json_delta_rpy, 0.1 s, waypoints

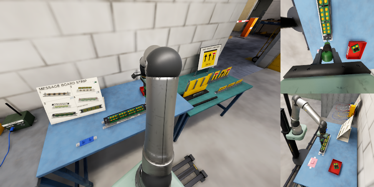R 454 -288 231, -2 -5 -100, 98 -22 -1, 31. Base. Camera 1 100 713, 61 -44 -66, -59 -81 0

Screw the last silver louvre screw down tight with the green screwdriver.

{"arm": {"position": {"x": 0.0, "y": 0.1, "z": 0.5}, "rotation": {"roll": 0.0, "pitch": 0.0, "yaw": 28.5}, "grip": 0.20}, "base": {"forward": -0.2, "left": -0.2, "turn_left": 0.0}}
